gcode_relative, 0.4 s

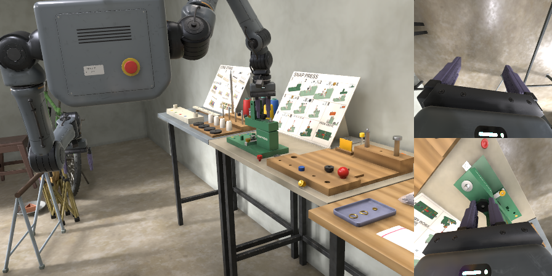R 264 -535 951, 0 0 -100, 25 97 0, 27. L 469 219 759, 0 0 -100, 0 100 0, 94. Base. Camera -1126 -71 1268, 95 -16 -26, -19 -98 -7

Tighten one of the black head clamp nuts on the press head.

T1 G91 G1 X-0.2 Y0.2 Z-0.3 A0.4 B0.1 C-4.0 S40.9
